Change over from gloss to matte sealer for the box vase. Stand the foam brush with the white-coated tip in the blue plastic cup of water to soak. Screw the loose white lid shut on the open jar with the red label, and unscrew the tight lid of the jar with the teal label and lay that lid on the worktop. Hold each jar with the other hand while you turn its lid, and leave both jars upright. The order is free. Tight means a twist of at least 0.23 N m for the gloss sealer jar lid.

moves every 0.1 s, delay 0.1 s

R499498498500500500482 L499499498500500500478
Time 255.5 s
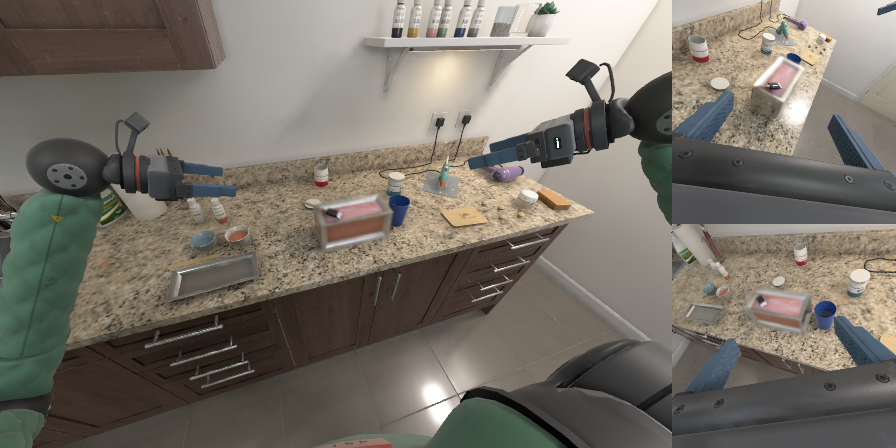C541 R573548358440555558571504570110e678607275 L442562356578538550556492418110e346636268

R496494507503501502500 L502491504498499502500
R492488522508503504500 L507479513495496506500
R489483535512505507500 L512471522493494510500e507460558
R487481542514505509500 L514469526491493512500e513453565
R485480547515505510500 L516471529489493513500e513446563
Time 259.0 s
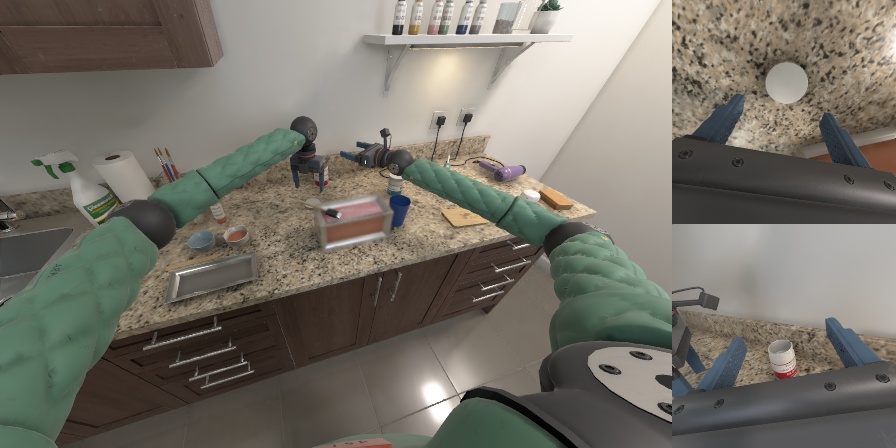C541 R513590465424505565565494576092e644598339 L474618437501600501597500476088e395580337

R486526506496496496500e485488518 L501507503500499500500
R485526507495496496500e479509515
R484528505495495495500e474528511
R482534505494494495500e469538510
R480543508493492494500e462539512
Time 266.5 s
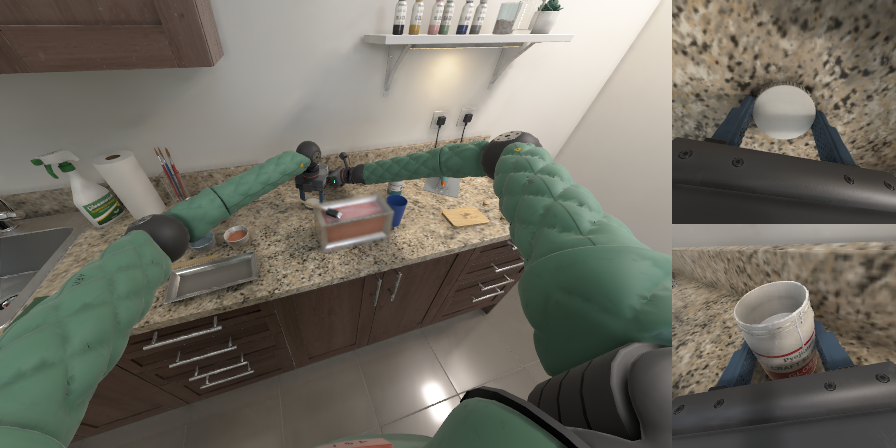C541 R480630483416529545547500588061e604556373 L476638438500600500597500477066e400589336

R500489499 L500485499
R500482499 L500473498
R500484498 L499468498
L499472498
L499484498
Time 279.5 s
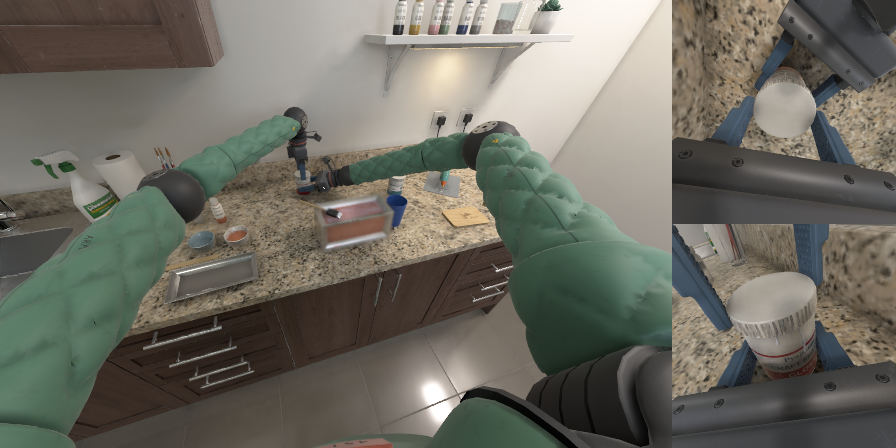C541 R461630463405529510511499599061e592552376 L464617462500600499519499402066e415566344

R499498499499500500500 L501501497501559500500
L501501497500558500500
R499497499 L501501497500559500500
L501501496500560499500
L500501496500560499500
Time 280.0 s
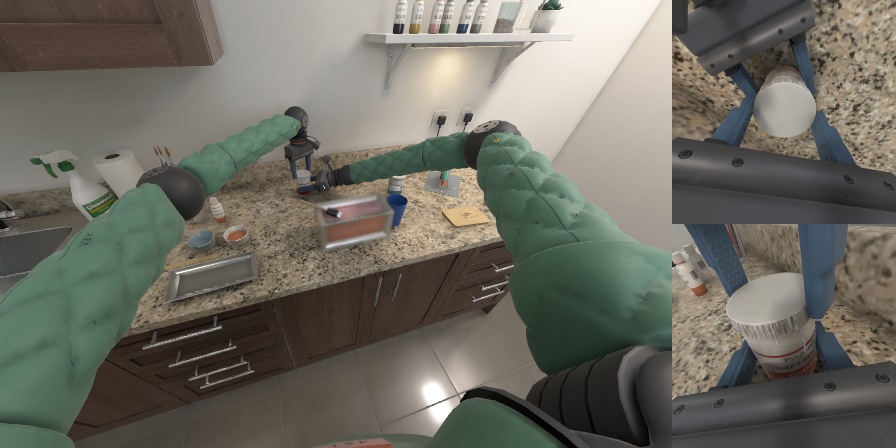C541 R461630462405529510510498599061e592551376 L464617462500600500419499441066e415564344

L500500496500556499510
L500500496500535500500
L500500497500515500500
hold
L500497498500497499500
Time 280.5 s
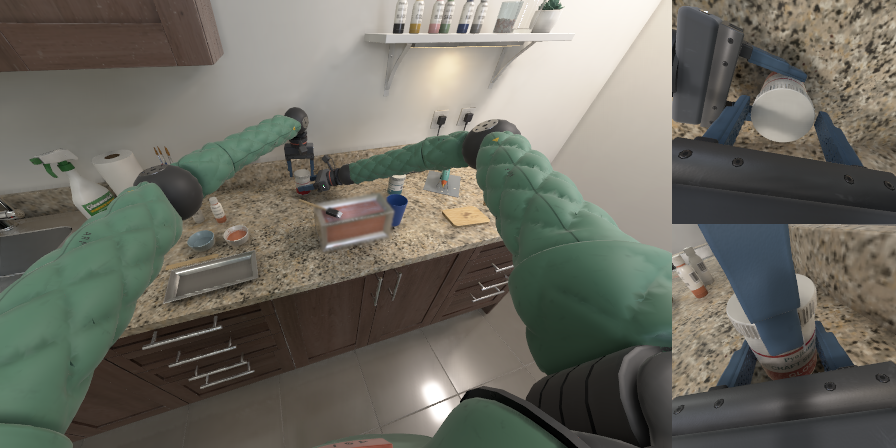C541 R461630462405529510511500599061e592551376 L464618462500600499400500491076e414563344

L500497497500478500500
L500498497500458500500
L500498498501447500500
L499498498501445500500
L499498498500445500500e523507503
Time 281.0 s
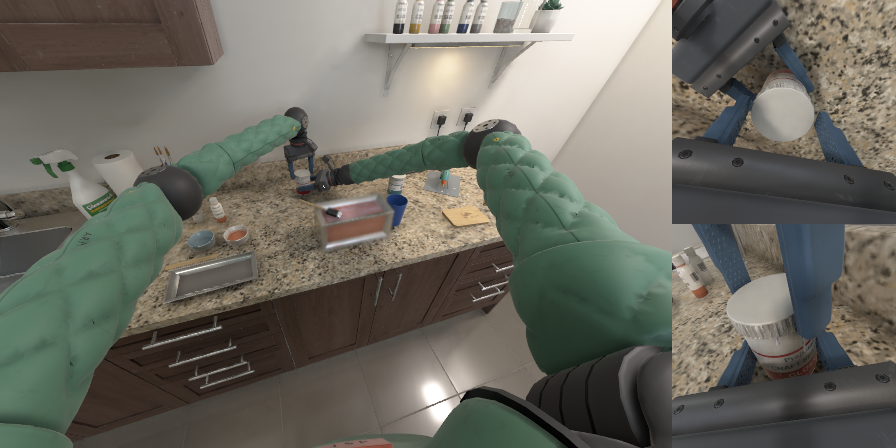C541 R461630462405529510511500599061e592551376 L464618462500600500429500430076e414564344

L499498498500445500500
L500499497500445500500
L500499497500446500500
L499499498500446500500
L499498498500448500500
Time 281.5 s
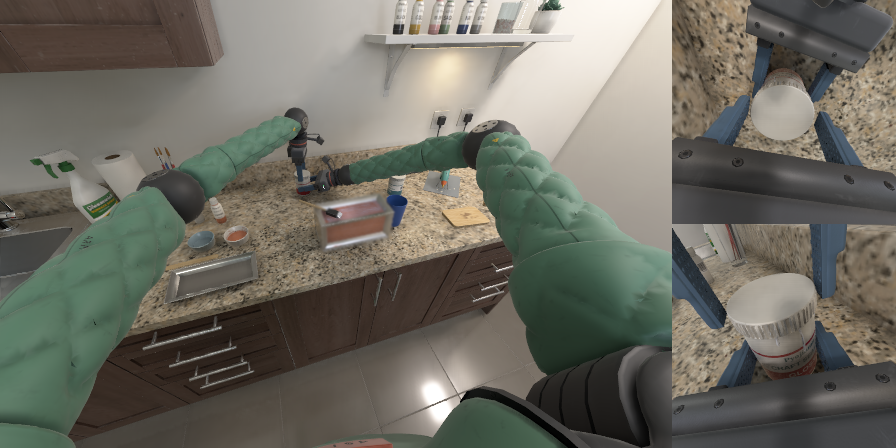C541 R461630462405529510511500599061e592551376 L464618462500600499519500402076e415566344

L500498497501467500500
hold
L499498498500498500500
hold
hold
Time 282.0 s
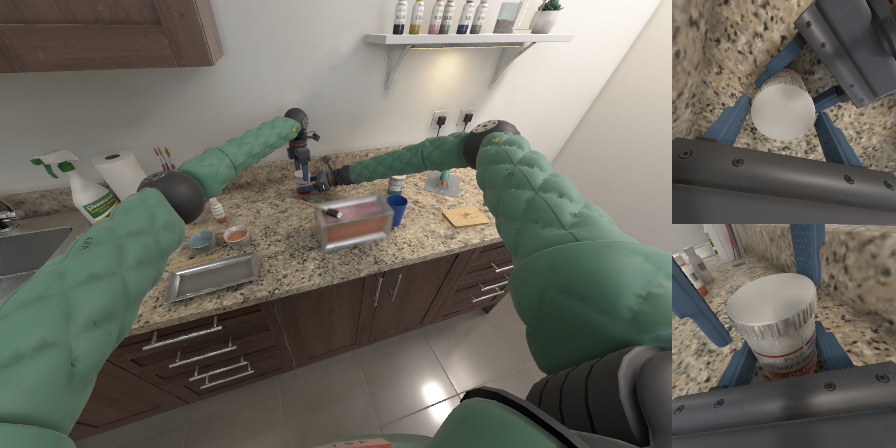C541 R461630462405529510511500599061e592551376 L464618462500600500547500412076e414566343

hold
hold
hold
L500499498
hold
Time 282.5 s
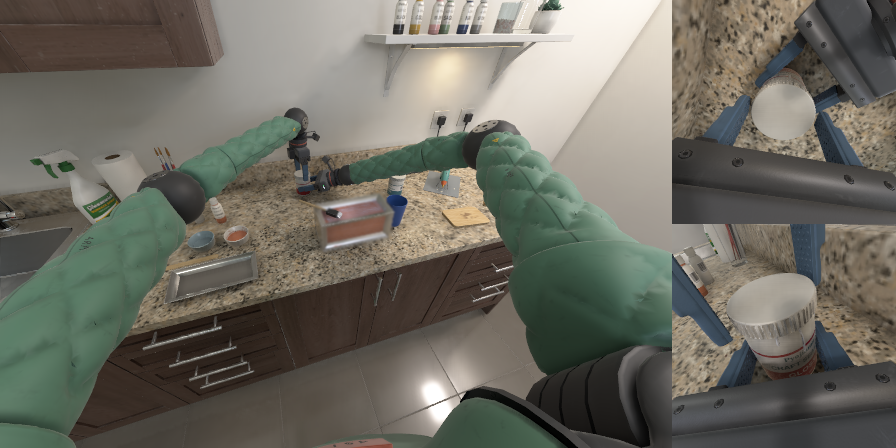C541 R461630462405529510511500599061e592551376 L464618462500600500547500412076e415566344

hold
hold
L500498497500478500500
L500498497500456500500
L499498498501446500500e522507504
L499498498501446500500
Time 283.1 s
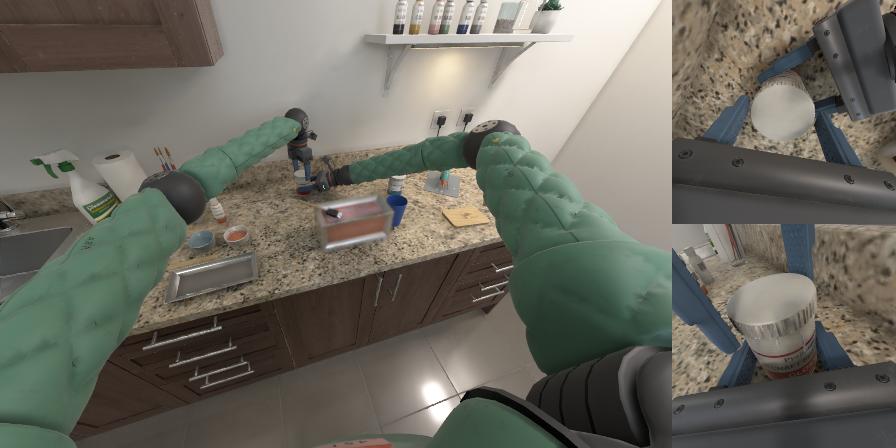C541 R461630462405529510511500599061e592551376 L464618462500600500578500437076e415568343

L500499497500446500500
L500499497500445500500
L500498498500445500500
L499498498500449500500
L499498498500467500500
